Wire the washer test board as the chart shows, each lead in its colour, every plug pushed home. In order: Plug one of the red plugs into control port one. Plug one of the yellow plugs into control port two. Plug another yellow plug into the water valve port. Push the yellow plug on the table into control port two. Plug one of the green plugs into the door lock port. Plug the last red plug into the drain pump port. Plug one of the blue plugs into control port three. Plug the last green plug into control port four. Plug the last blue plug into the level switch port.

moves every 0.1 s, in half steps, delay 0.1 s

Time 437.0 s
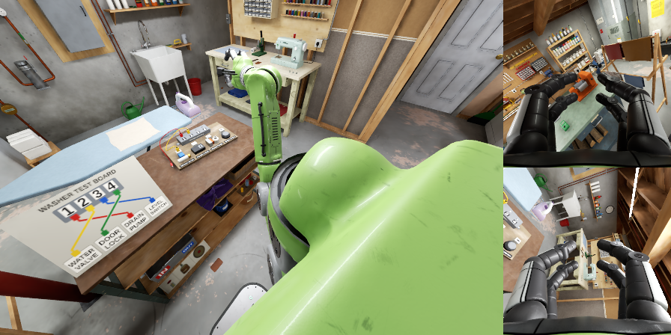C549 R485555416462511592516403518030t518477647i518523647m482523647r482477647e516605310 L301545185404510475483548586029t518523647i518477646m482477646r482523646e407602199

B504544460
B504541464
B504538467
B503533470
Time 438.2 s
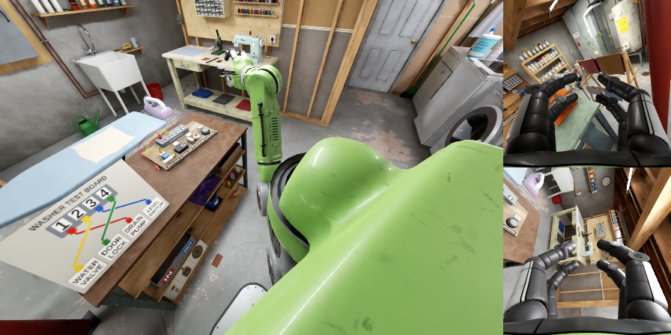C548 R479552422456511589515403519030t518477647i518523647m482523647r482477647e517603315 L311543179406510469477548585029t518523647i518477646m482477646r482523646e414600200

B501507493
B501512489
B501517486
B502521482
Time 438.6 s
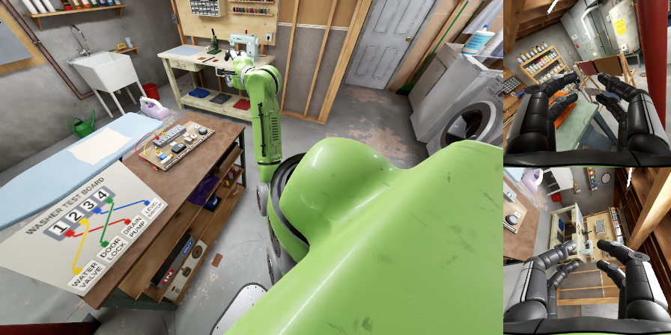C548 R479553420457511590515403519030t518477647i518523647m482523647r482477647e515603312 L307542180405510470479548585029t518523647i518477646m482477646r482523646e411600198

B503525478
B503530474
B503534471
B503537468
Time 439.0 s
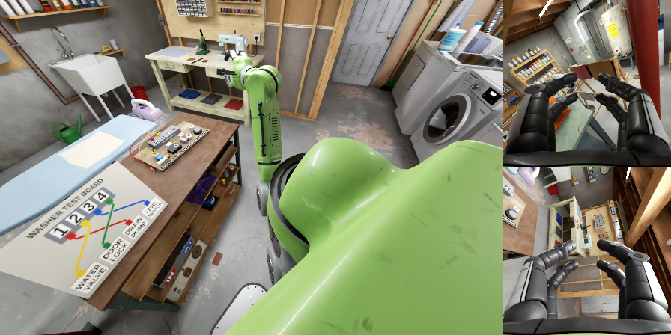C548 R483557416460511591516403518030t518477647i518523647m482523647r482477647e515607308 L303546182404510473481548586029t518523647i518477646m482477646r482523646e406604197

B504540464
B505544461
B505547459
B505551456
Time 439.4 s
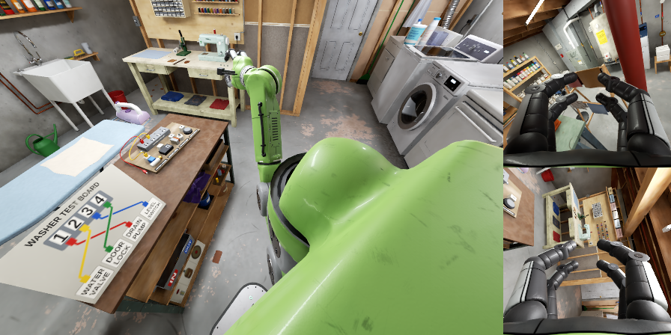C549 R483555416459511591516403519030t518477647i518523647m482523647r482477647e516605308 L305544181404510473481548586029t518523647i518477646m482477646r482523646e408602197

B506553453
B506556451
B506558450
B507561447
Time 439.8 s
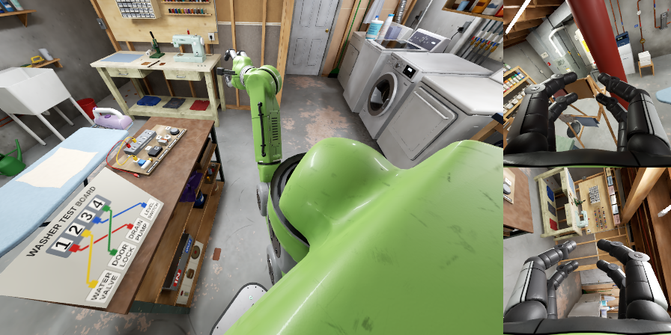C549 R483555419461511591516403518030t518477647i518523647m482523647r482477647e514605310 L301545188404510475482548586029t518523647i518477646m482477646r482523646e404602201

B508562445
B508563444
B508565443
B507566442
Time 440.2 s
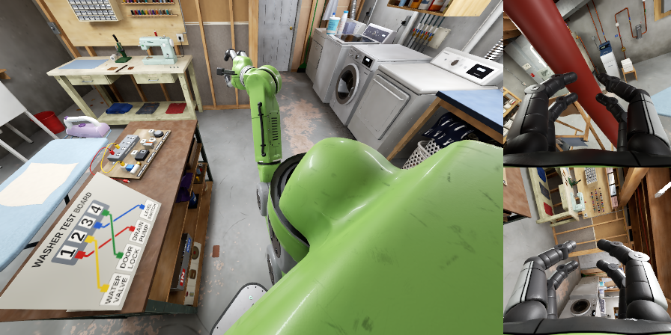C548 R486554417462511592516403518030t518477647i518523647m482523647r482477647e516604308 L301544187404510475483548586029t518523647i518477646m482477646r482523646e405602200

B508567442
B508567441
B508566442
B508566442
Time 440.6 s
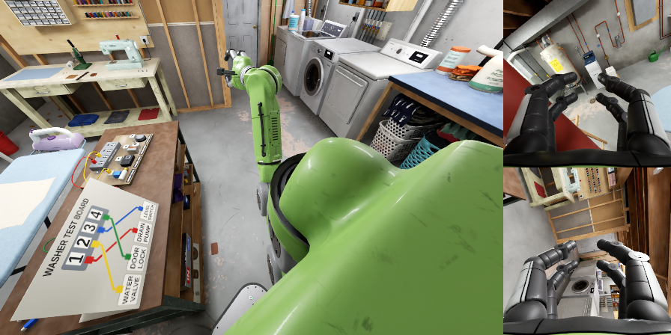C548 R485553417462511592516403518030t518477647i518523647m482523647r482477647e516603309 L301543187404510475483548586029t518523647i518477646m482477646r482523646e405600200

B508566443
B508565443
B508564444
B507562445
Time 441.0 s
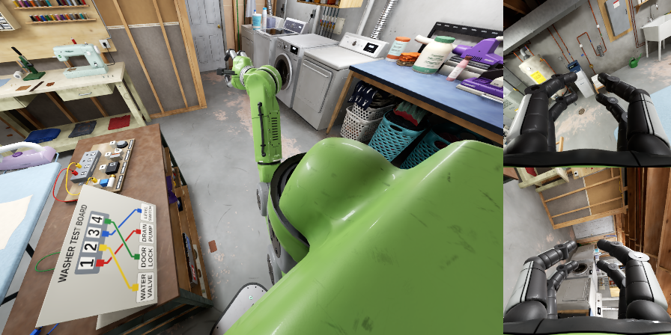C548 R482556417461511591516403518030t518477647i518523647m482523647r482477647e514606309 L301546185404510474482548586029t518523647i518477646m482477646r482523646e404604199

B507560447
B507558449
B506556451
B505554453
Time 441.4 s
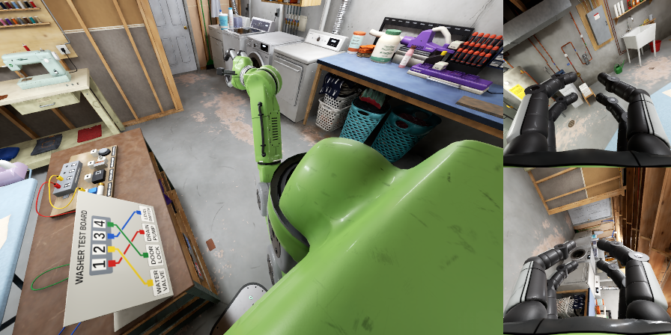C549 R480556419460511591516403518030t518477647i518523647m482523647r482477647e512606311 L300546185404510473481548586029t518523647i518477646m482477646r482523646e404604200

B505551455
B505548458
B505544461
B505541464
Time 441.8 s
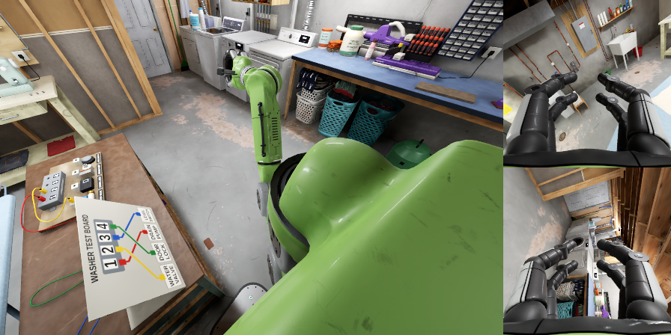C548 R481554415459511590515403518030t518477647i518523647m482523647r482477647e515604308 L304545179404510472480548586029t518523647i518477646m482477646r482523646e408602196

B504537467
B503534471
B502529475
B502525478
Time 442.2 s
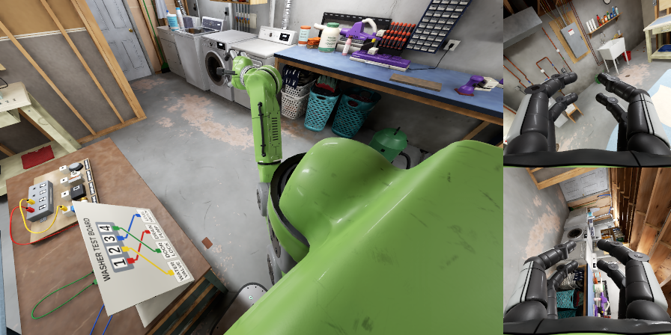C549 R483553419459511591515403518030t518477647i518523647m482523647r482477647e517604311 L306544183404510473481548586029t518523647i518477646m482477646r482523646e410601199

B502521481
B501517485
B501513489
B501508493
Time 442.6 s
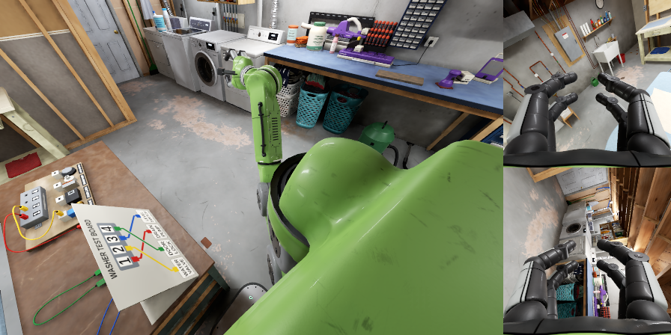C548 R486555420458511590515403519030t518477647i518523647m482523647r482477647e520605313 L310545183405510472480548586029t518523647i518477646m482477646r482523646e414602200

B500504497
hold
hold
hold
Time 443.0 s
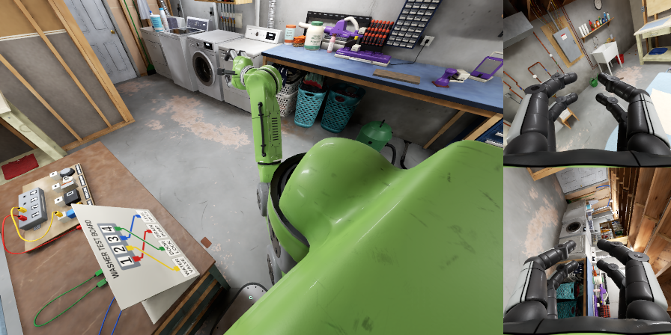C549 R480551418457511589515403519030t518477647i518523647m482523647r482477647e516602311 L309542178405510470478548585029t518523647i518477646m482477646r482523646e412599196

hold
hold
hold
E511500
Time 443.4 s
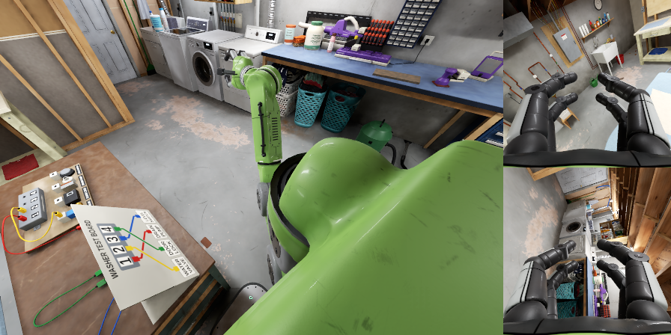C549 R481554420456511589515403519030t518477647i518523647m482523647r482477647e518604313 L310545180405510470478548585029t518523647i518477646m482477646r482523646e413602199

E534499
E565498
E597497
E625497
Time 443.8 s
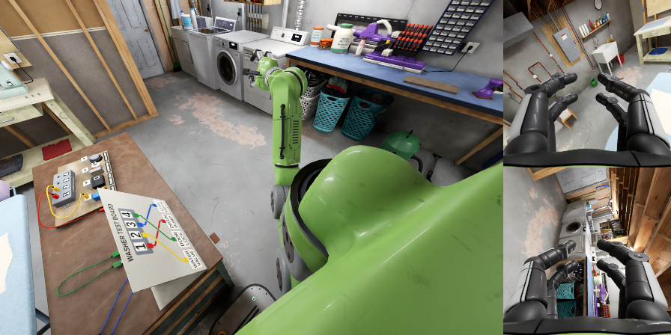C548 R502552419467511594517403517030t518477647i518523647m482523647r482477647e526602308 L304542200402510481488548587029t518523647i518477646m482477646r482523646e408599207

E644496
E653495
E653495
E643496
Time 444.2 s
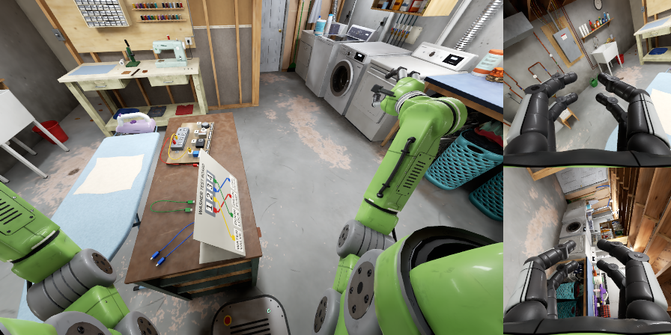C547 R610554387526511596524403504030t518477647i518523647m482523647r482477647e567604283 L323544319409510540540548578029t518523647i518477646m482477646r482523646e413601265

E622496
L501498496 E594497
E560498
hold
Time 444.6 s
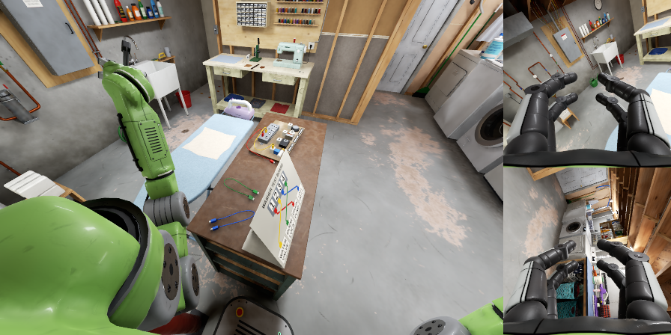C547 R676554304573511567522403491030t518477647i518523647m482523647r482477647e584605239 L397545400444510582575548545029t518523647i518477646m482477646r482523646e445602307

hold
hold
hold
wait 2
L515516495498498498500
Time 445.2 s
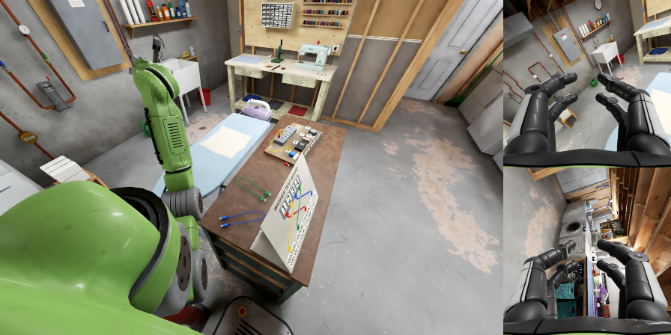C546 R683555289580511560521403489030t518477647i518523647m482523647r482477647e585605233 L415545412453510587579548538029t518523647i518477646m482477646r482523646e453603314

L532536492496496494500
L550554490494494490500
L562568488490490486500
L572582488486486482500
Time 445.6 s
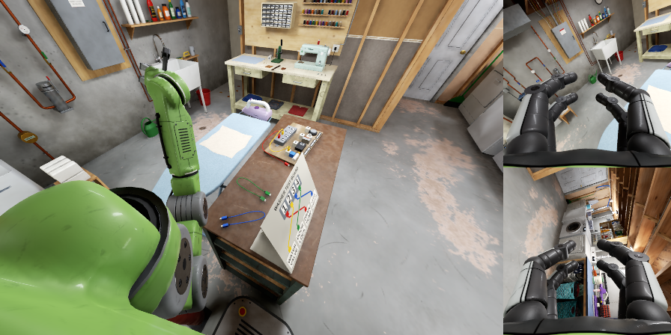C546 R683555289580511560521403489030t518477647i518523647m482523647r482477647e585605233 L423555410450516585581545539029t518523647i518477646m482477646r482523646e459607311

L578590488484484478500
L580594488482482472500
L578594488480480470500
L578594490478480468500
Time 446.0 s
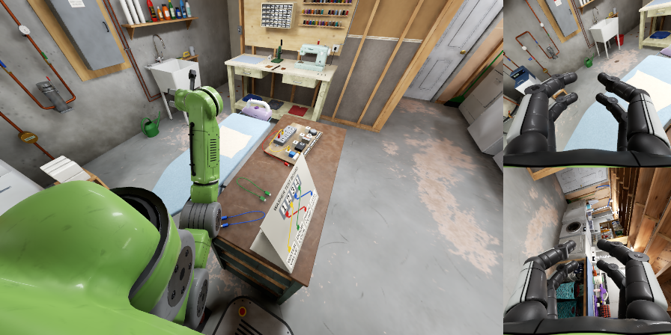C546 R683555289580511559521403489030t518477647i518523647m482523647r482477647e584605233 L440575408445535576583535544029t518523647i518477646m482477646r482523646e468610308

L578594490476478468500
L576594490476478466500
L574594488476478464500
L572594488474476464500
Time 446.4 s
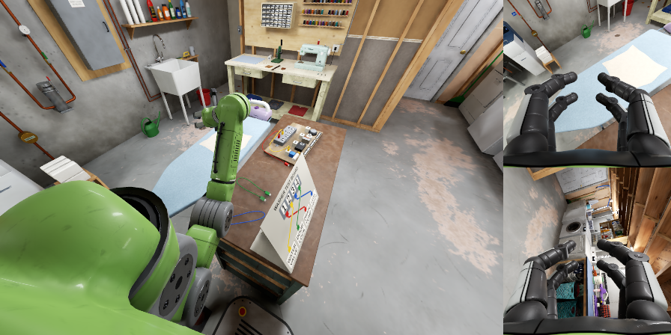C546 R683555289580511559521403489030t518477647i518523647m482523647r482477647e584605233 L457597405446560559582523552029t518523647i518477646m482477646r482523646e475607310

L574596488474476464500
L574594488476478464500
L572596488476478464500
L572594488476478464500
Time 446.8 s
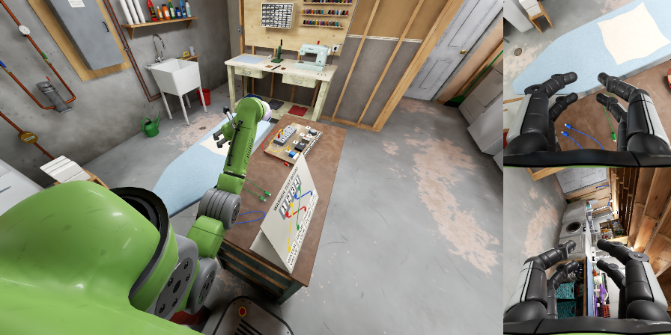C546 R683555289580511560521403489030t518477647i518523647m482523647r482477647e584605233 L474619402456582537576513563029t518523647i518477646m482477646r482523646e479604316

L572594486476478466500
L572596486478480466500
L570596486480482468500
L570596486482482470500
